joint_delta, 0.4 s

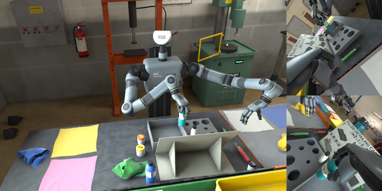R joints 49 24 -46 131 33 -107 53, 451 51 1012, 1 -1 -100, 89 45 0, 35, tips 16 20 123, 26 72 125, 6 70 124, -14 43 56. L joints 30 67 1 77 102 -105 -83, 535 473 972, 14 1 -99, 0 100 1, 96, tips 17 13 122, 29 -106 123, 6 -107 125, -18 -107 121. Torso joints 604. Base. Camera 1511 -302 1782, -86 8 -50, 12 99 -4

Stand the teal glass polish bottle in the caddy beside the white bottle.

R574413447377493555496485t503526493i499487497m500488496r500500500
